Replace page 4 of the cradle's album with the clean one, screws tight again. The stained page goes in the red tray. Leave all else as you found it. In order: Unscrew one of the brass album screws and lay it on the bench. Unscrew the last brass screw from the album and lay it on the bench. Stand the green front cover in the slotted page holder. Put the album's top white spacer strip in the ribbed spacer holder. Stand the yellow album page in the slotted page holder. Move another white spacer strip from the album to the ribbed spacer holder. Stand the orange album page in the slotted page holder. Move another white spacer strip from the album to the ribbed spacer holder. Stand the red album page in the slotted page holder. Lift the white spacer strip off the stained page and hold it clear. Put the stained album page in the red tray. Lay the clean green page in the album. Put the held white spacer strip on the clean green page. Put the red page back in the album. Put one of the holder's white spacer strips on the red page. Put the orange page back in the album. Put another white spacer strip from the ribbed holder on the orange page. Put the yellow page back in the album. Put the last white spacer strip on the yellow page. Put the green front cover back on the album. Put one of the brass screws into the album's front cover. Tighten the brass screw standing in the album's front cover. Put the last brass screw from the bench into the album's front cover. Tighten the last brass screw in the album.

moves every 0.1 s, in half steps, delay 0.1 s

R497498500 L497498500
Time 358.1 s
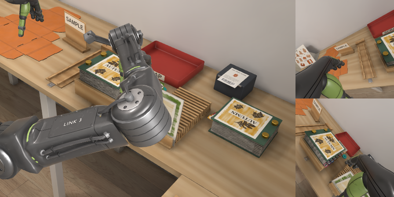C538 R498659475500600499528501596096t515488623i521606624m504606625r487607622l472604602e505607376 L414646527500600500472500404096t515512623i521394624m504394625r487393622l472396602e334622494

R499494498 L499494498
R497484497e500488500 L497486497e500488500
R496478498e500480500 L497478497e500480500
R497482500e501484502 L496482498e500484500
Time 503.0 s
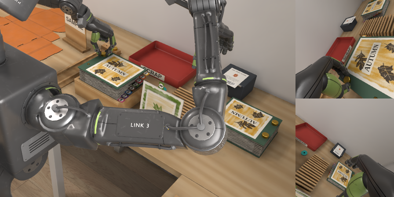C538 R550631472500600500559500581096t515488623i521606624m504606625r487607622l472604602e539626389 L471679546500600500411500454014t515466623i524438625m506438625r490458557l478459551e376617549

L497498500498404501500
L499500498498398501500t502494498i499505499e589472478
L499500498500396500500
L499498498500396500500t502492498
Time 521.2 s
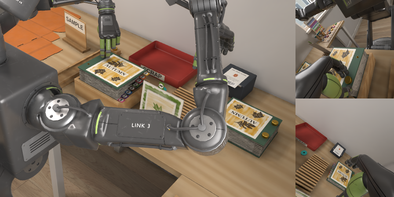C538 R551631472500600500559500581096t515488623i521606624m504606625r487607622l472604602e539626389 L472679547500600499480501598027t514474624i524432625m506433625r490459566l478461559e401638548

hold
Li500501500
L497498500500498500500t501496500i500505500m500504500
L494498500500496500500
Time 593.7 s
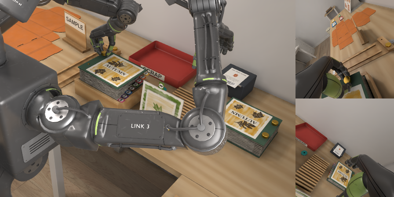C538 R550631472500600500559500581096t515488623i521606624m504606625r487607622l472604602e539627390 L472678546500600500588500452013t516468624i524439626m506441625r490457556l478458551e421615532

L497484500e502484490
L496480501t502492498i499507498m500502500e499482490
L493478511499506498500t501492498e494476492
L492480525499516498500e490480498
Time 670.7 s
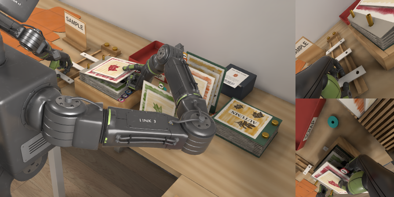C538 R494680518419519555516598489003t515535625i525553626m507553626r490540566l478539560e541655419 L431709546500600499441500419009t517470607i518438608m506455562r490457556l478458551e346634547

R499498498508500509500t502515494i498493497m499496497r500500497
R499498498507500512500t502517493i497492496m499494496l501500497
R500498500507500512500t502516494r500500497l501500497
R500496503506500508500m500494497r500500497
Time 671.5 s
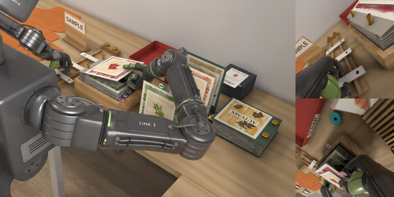C538 R494678518417508555506600496002t515536624i523553625m506553625r490540560l479540554e541658417 L431709546500600499441500419009t518470607i518438608m506455562r490457556l478458551e347634547

R495488491503500503500t502516494i499492497m500495497l500501498
R495488491503500503500l500501498
R497490497t502511496i498494498m499496498r500501498
R501490504503500503500i498495498l500501499
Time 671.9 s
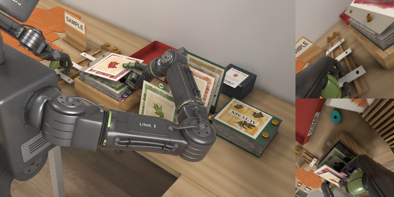C538 R493676517417505556505600497002t515536624i524552626m506553625r490541557l478541552e541658415 L431709546500600499441500419009t518470607i518438608m506455562r490457556l478458551e346634547

R504490507t502513496r499501499
R504490505503500503500t502515495i498494497r499502499
R501488502t503516495i498493498m500495498
R499490498t503517494i498492497
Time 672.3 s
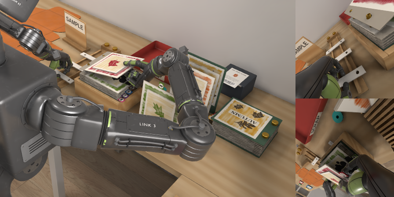C538 R494675518417503555503600498002t515536624i523553626m506553625r490543556l478542551e541658416 L431709546500600499441500419009t518470607i518438608m506455562r490457556l478458551e346634547

R497490497501500502500
R499492496
R500494497501500502500
hold
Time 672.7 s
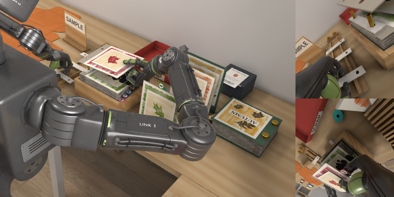C538 R493673518417502556502600499002t515537624i523553626m506554625r490543556l478542551e541658416 L431709546500600499441500419009t518470607i518438608m506455562r490457556l478458551e347634547

hold
R502484496502498496500 Lt500496498i501506498
R506464495502494490500 Lt500498499i500502499
R510438494501488483500 Lt500501500i500499500
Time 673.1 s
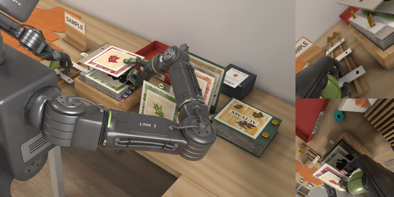C538 R494670518416504554505600500002t515537624i523553626m506554625r490543556l478542551e541656416 L431709546500600499441500419009t518470607i518438608m506455562r490457556l478458551e346634547

R516418494504482476500t503513495i499493497 Lt500504500i500497500
R525406492506476469500t502511497i499494498m499496498e501440533 L499492498t500506501i500494500
R532406489505472462500t502512496m499495498e500432534 L500484500t500505500i499493500m500501505r500500503l500502504
R541416484505470456500t502514495i498493497m499494497e494432534 L504466502500508500500m500502507r500501503l500501503
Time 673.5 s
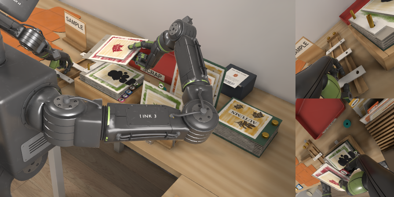C538 R501651515411526538531595506002t515536624i524553626m506554625r490543556l478542551e542644423 L431707546500600499440499420018t517476607i518431608m506456565r490458557l478459553e346633547

R549430480505466454500t503516495i498491497e492438531 L508450504500520500500m500501508r500502507l501502506
R554436478507464450500 L515432508502534499500t499500499i499499499m500500506r500501503
R556442479508462447500t503516494m500494497 L519422513500546500500m500500505l500500503
R557456478508462447500 L526418512500558500500r500500502l500500502
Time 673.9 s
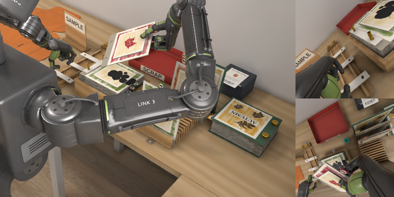C538 R512640511418554519557580521002t515537624i525553626m506554625r490543556l478542551e540631428 L434694548500600500424499435018t517476606i517430608m506456572r490459561l479461557e341628544

R556470477508462447500 L532420510500564500500r500500503e497464490
R556490474508462447500 L538434505502566499500r500500502
R555504472508462447500 L543448498502566499500r500500502l501500501
R555514469506464448500 L545464491500566500500
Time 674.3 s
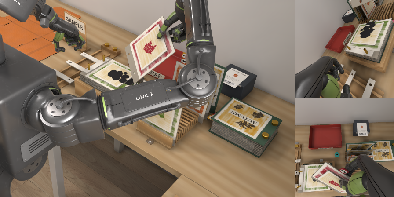C538 R525638505442581502574552543002t516537624i525553626m506554625r490543556l478542551e539625427 L442680549500600500403500477018t517476606i517430607m506457574r490459564l478461559e343623543

R554518471508464447500 L547470487500568500500r500500502
R549522472506464448500 L548472486500568500500r500501501l500500501
R543528474506466451500t502514495 L550476482502566499500r500501501
R533538477505468456500t502512496i497492497m500495498 L553486473502562499500
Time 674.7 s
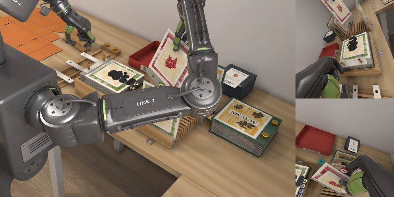C538 R538645499481598495572517567002t515537624i525553626m506554625r490543556l478542551e541628418 L454674546500600500405500531018t517476606i517430607m506457574r490460566l479461560e355623548

R523548481505472462500t502511497i497493497m500496498e507524450 L557496468500556500500e582506517
R513554487504478468500e505522456 L553508466500544500500e576506512
R506552492505484475500 L542516470500532500500e562512508
R500538494503488482500t502511496 L526518478500518500500e538512505
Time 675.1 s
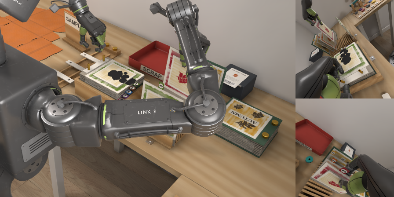C538 R542655497501600497563502577002t515536624i523553626m506554625r490543556l478542551e542633408 L464676540499600500418499557018t517476606i517430607m506457574r490460566l479461560e371625551

R499524496501492489500 L513514487e520506502
R496510498500496494500 L503506495
hold
hold
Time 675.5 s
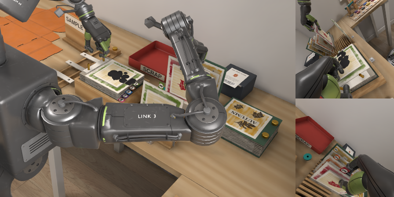C538 R542659496507600497560498580002t515536624i523553626m506554625r490543556l478542551e542635406 L466678538499600500419499559018t517476606i517430607m506457574r490460566l479461560e374626551

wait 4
R497496500
hold
hold
R499496498
L499500498
R497500500500502497500 L499504498
R494502502 L499512498
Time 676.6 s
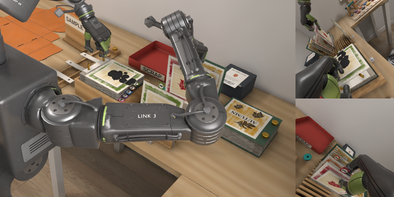C538 R542659496507600497561498580002t515536624i523553626m506554625r490543556l478542551e542634407 L466679538499600500419500559018t517476606i517430607m506457574r490460566l479461560e374626551

R493504504500502497500 L497522500
R495504504500504497500 L497528500500500497500
R497502503 L497532500
L500530500
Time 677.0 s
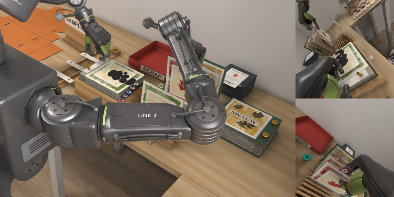C538 R542660497509600497562496578002t515536624i523553626m506554625r490543556l478542551e543635408 L466685539500600500419500559018t517476606i517430607m506457574r490460566l479461560e373629552

L499526498
L499520498
L499514498
L499508498
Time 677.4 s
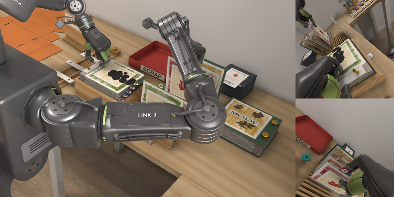C538 R542660497509600497562496578002t515536624i523553626m506554625r490543556l478542551e543635408 L466689538500600500419500559018t517476606i517430607m506457574r490460566l479461560e374632552

hold
hold
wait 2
R499500498
L497498500
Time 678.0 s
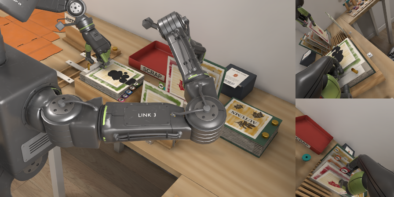C538 R542660497509600497562496578002t515536624i523553626m506554625r490543556l478542551e543635408 L466690538500600500419500559018t517476606i517430607m506457574r490460566l479461560e374632552

R499502498498498501500
R497502500
R497504500500500500500
R497506500
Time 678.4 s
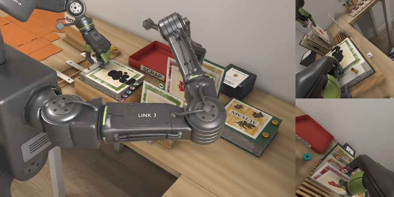C538 R542661497508600497562497579002t515536624i523553626m506554625r490543556l478542551e543635408 L466690538500600500419500559018t517476606i517430607m506457574r490460566l479461560e374632552

R499508498
R499506498
R499504498
hold
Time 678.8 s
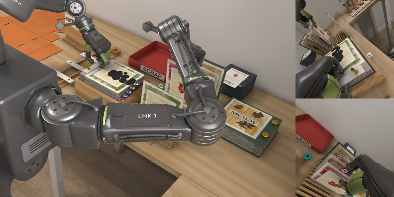C538 R542663497508600497562497578002t515536624i523553626m506554625r490543556l478542551e543636407 L466690538500600500419500559018t517476606i517430607m506457574r490460566l479461560e374632552

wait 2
R499500498 Lt501495500i501505500
R502506499500500503500 L497500500
R506514500498500504500
R507520502500500506500i499494498 Li500505500
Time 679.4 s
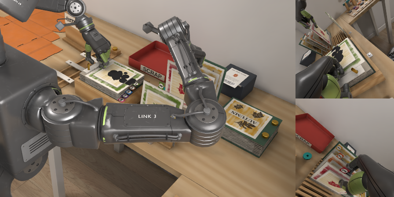C538 R542665497507600497562498578002t515536624i523553626m506554625r490543556l478542551e543637407 L466690539500600500419500559012t517472606i518434607m506457574r490460566l479461560e374632552

R507522502500500506500 Lt500499500
R506520500498500504500 Lt500499500i500505500
R503514500498500504500 Lt500497500i501505500
R500510500 Lt500500499i500501500
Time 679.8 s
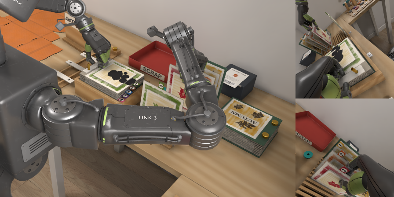C538 R544670498503600496562501578002t515537624i524553626m506554625r490543556l478542551e543639407 L466690539500600500419500559009t517471606i518438608m506457574r490460566l479461560e374632552

R500506500 Lt500497498i500503498m500500499r500500499l500500499
Lt501495497i501504497m500500497r500500497l500500497
R497500500 Li501505497l501500497
Lt500494498i501508497m500500497r500500497
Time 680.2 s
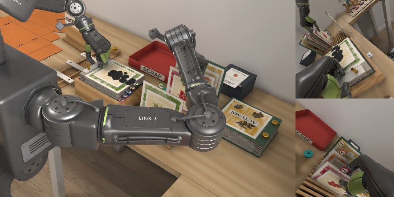C538 R544671498503600495562502578002t515537624i524553626m506554625r490543556l478542551e543639407 L466690539500600500419500559009t518470606i518437608m507457572r490460564l478461558e374632552

Lm500500497r500500497l501499498
Rt502512496i498492497m499494497 Lm500500497l501500498
Rt501508498i499495498m500496498 L499500498500502500500m500500497r500500497l500500498e504494499
R498498501t500503499i500498499m500499499 L499498498t500494497m500500497r500500497l500500498
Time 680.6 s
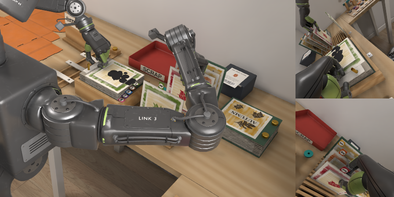C538 R544671498503600496562502578002t515537624i524553626m506554625r490543556l478542551e543639407 L466690538500600500419500559008t518470607i518438608m507457568r490460561l479460555e374632552

Rt500499500i500501500m500501500 L499494498
R501496504t500497500i500504500m500504500 L499488498500502500500m500500497r500499497l500499498
R502490506t500495500i499506500m500506500 L497482500
R504482507t500489500i499514500m500514501r500498504l500499502 L497482500
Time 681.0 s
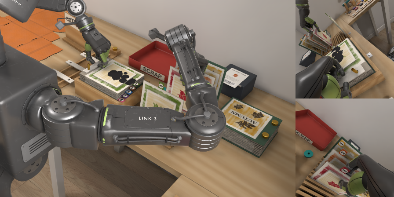C538 R544670498503600496562502578008t515533624i524556626m506554624r490543556l478542551e543639407 L466688538500600500420500560008t517470607i518438609m507457565r491459557l479459553e374631552

R505474509498502501500i500511500m500516501r500499504l501498505 L500486500m500499498r499499499l500499498
R502460509498504504500t500497500m500517501r500498507l500499504
R496448508498508507500i500501500m500516502r500500504 L500496500
R485442507499516514500r500500503l501499503e496468529 Lm500499500r500498499
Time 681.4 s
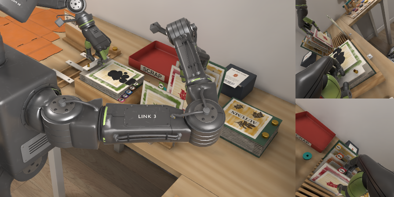C538 R545663500500600495564504576027t515526624i524567626m506570625r490541562l478540556e543636411 L466687538500600500420500560009t518470607i518438609m507456563r490459556l478458551e374630552

R471440506496528524500m500502501r500500502e494462536
R459444503496538532500m500494500r500500502l501499503 L496496498
R450456506495546541500m500493500r500500502
R448472507493552545500m500494500
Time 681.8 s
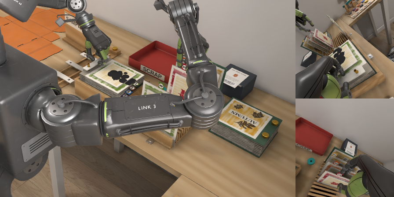C538 R536652502476597495579523557026t515527624i523566626m506569625r490541565l479539559e541630419 L466687539500600500420500560009t518470607i518438609m507455563r490457556l478458551e374630552

R448484507495554546500r500499501l500500501
R447490508495554546500e494486518
R450496508495552546500e495484512
R451502513495554546500
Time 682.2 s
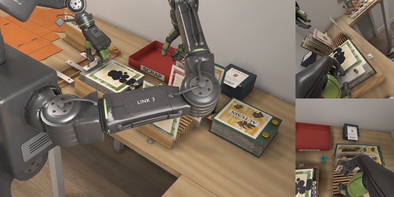C538 R525650504448585505583549526024t515527624i523566626m506566625r490540566l478539559e540627424 L466687539500600500420500560009t518470607i518438609m507455563r490457556l478458551e374630552

R452514517495554546500
R453526521495554546500
R457536523493550545500
R463542521494544539500
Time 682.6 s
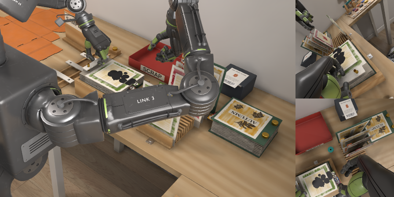C538 R514653508428564527565575493024t515527624i523566626m506566625r490540566l478539560e540632426 L466687539500600500420500560009t518470607i518438609m507455563r490457556l478458551e374630552

R470548517496536532500
R478554511498526523500
R487558506499518514500
R494558502498510507500
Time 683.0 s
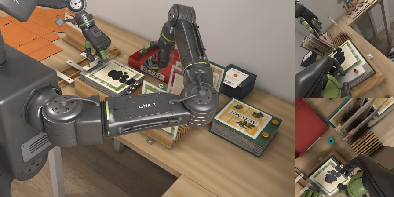C538 R508665513425549544543587477024t515527624i523566626m506566625r490540566l478539560e541640424 L466687539500600500420500560009t518470607i518438609m507455563r490457556l478458551e374630552

R496552501498506504500
R496536498500504503500
R497524497
R499510498500502500500
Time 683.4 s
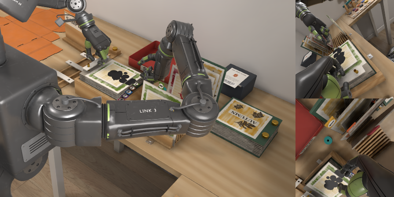C538 R508674513425547546540588475024t515527624i523566626m506566625r490540566l478539560e542645422 L466687539500600500420500560009t518470607i518438609m507455563r490457556l478458551e374630552

hold
R497498500500500500500
hold
hold
L499496498
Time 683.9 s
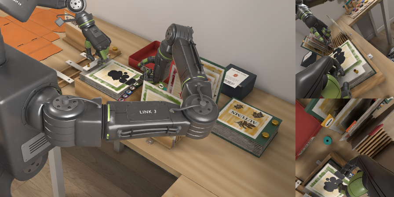C538 R508675513425547546540588475024t515527624i523566626m506566625r490540566l478539560e542645422 L466687539500600500420500560009t518470607i518438609m507455563r490457556l478458551e374630552

L499494498
L499490498
L499488498
L499486498
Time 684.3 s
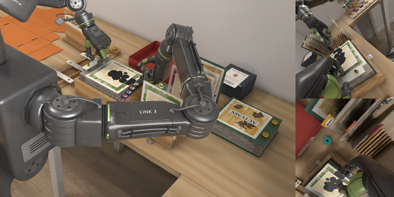C538 R508675513425547546540588475024t515527624i523566626m506566625r490540566l478539560e542645422 L466685539500600500420500560009t518470607i518438609m507455563r490457556l478458551e374630552

L497486500500498500500
L497488500
L499492498
L499494498
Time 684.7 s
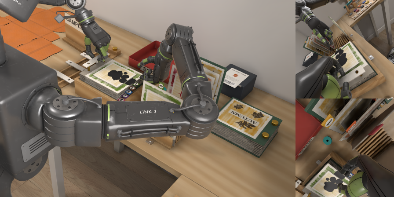C538 R508675513425547546540588475024t515527624i523566626m506566625r490540566l478539560e542645422 L466683539500600500419500559009t518470607i518438609m507455563r490457556l478458551e374629552

hold
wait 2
L499496498
L497492497
L497490497
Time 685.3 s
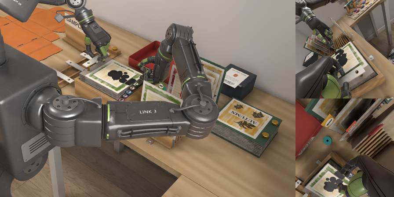C538 R508675513425547546540588475024t515527624i523566626m506566625r490540566l478539560e542645422 L466682538500600500419500559009t518470607i518438609m507455563r490457556l478458551e374628552

L499490498
hold
hold
hold
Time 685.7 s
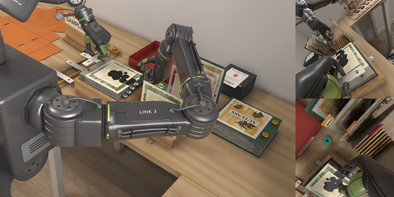C538 R508675513425547546540588475024t515527624i523566626m506566625r490540566l478539560e542645422 L466681538500600500419500559009t518470607i518438609m507455563r490457556l478458551e374628552

R499508498 L496488501
R499520498 L491478502
R502534499 L482466510
R500542500 L471460519e476486496
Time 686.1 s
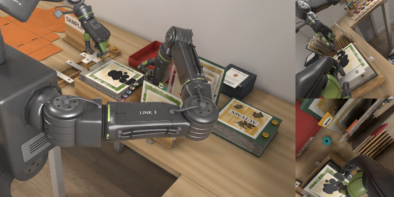C538 R508680513425547546540588475024t515527624i523566626m506566625r490540566l478539560e542647422 L464676540500600500419500559009t518470607i518438609m507455563r490457556l478458551e372627551

R498544501 L458458530e466482494
R494538502 L450460537
R488526507 L447464537
R483510511 L450468534
